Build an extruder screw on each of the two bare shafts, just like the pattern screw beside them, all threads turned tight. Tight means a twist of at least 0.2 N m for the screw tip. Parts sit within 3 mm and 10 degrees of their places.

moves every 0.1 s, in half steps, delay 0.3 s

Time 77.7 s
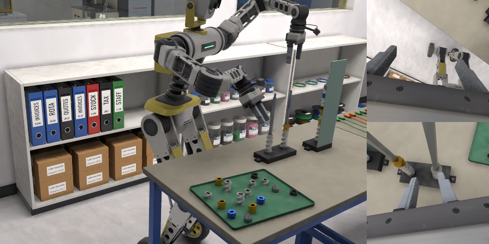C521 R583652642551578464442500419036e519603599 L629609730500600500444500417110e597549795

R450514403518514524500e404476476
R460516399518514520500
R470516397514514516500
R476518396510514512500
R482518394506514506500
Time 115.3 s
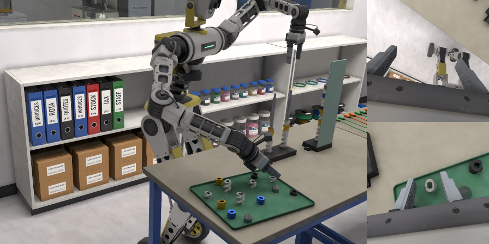C521 R587676587571564527536500407046e483619596 L629609730500600500444500417110e597549795

R500500500
hold
R500504502498500504490
R502506500496498510500
R504508500494496514500
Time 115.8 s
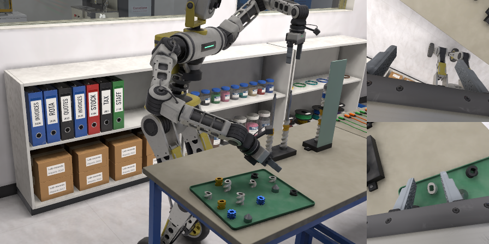C521 R587673587572564527536500407046e483618595 L629609730500600500444500417110e597549795

R502508500492494518500
R500516502494496514500
R502526500498498506500
R500538500
R500542500
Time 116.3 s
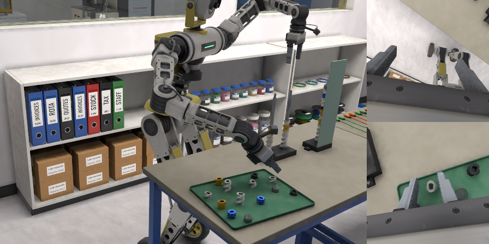C521 R588675588562574526539500408036e487616595 L629609730500600500444500417110e597549795

R500538500
R500528500
R500516500
hold
hold
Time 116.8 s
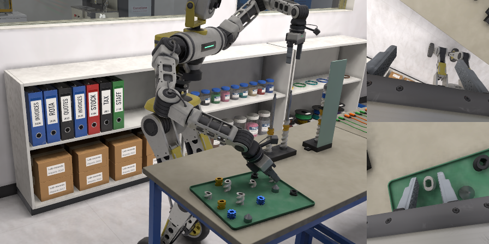C521 R588684587562574526539500408036e490620596 L629609730500600500444500417110e597549795

R500500500498500500464
hold
hold
hold
R500498500
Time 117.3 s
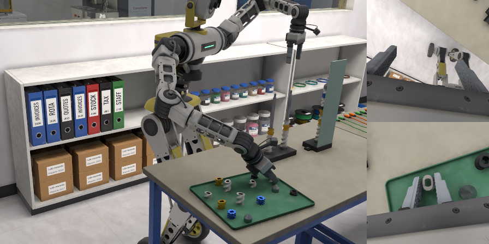C521 R588686588562574526539499408024e490621597 L629609730500600500444500417110e597549795

R500486500
R500472500
R500452500
R502432500502502500500
R504414498502508500500
R508404500500514500500
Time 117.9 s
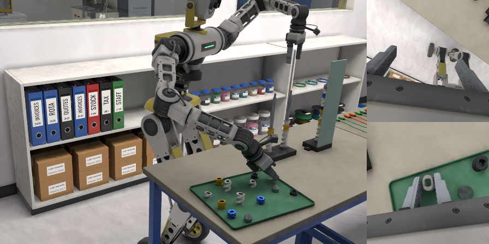C521 R588680588562574526539499408024e488618596 L629609730500600500444500417110e597549795

R512398502500522500500
R514400502500530500500
R516408504500534500500
R516414508502536500500
R516418512502536500500
